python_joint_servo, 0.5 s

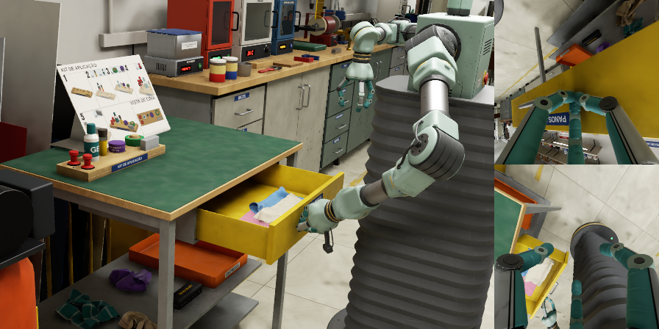R joints 86 50 -89 137 -129 109 53, 340 -198 971, 0 1 -100, -100 0 0, 80, tips 0 -48 147, 41 24 147, -42 24 146. L joints -38 56 -16 108 -145 -1 106, 290 333 719, 70 -41 -59, 35 91 -21, 0, tips 0 3 145, 6 -6 146, -5 -6 146. Torso joints 403. Base. Camera -259 1773 1382, 43 -85 -31, -88 -47 6
right.servo_j([1.495, 0.872, -1.559, 2.397, -2.250, 1.905, 0.917])
right.gripper.move(0.080)
right.move_thumb(0.000, -0.048, 0.147)
right.move_index(0.041, 0.024, 0.147)
right.move_middle(-0.042, 0.024, 0.146)
left.servo_j([-0.656, 0.985, -0.282, 1.881, -2.538, -0.018, 1.855])
left.gripper.move(0.000)
left.move_thumb(0.000, 0.003, 0.145)
left.move_index(0.006, -0.006, 0.146)
left.move_middle(-0.005, -0.006, 0.146)
torso.move(0.403)
base.move(0.000, 0.000, 0.000)

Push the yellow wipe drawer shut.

right.servo_j([1.495, 0.872, -1.560, 2.395, -2.250, 1.904, 0.914])
right.gripper.move(0.081)
right.move_thumb(0.000, -0.049, 0.147)
right.move_index(0.042, 0.024, 0.147)
left.servo_j([-0.503, 1.002, -0.367, 1.842, -2.506, 0.022, 1.852])
left.gripper.move(0.007)
left.move_thumb(0.000, -0.009, 0.140)
left.move_index(-0.011, 0.006, 0.135)
left.move_middle(0.012, 0.007, 0.135)
